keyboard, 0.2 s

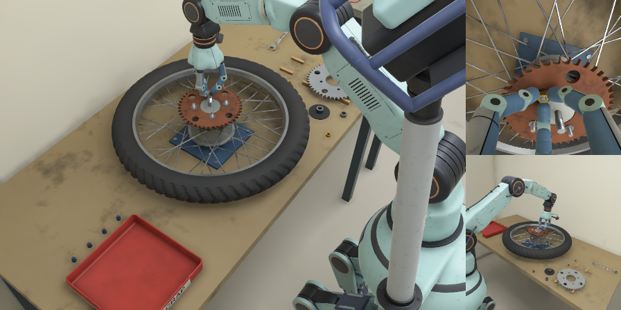R -76 935 1063, 2 100 -9, 61 -8 -79, 12, tips 0 -14 147, 12 7 147, -12 7 147. Base. Camera 1083, -1 75 66, 100 1 0

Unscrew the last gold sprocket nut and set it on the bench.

> r6 e12 l1 z6 thumb 0 -2 -1 middle -1 0 -1
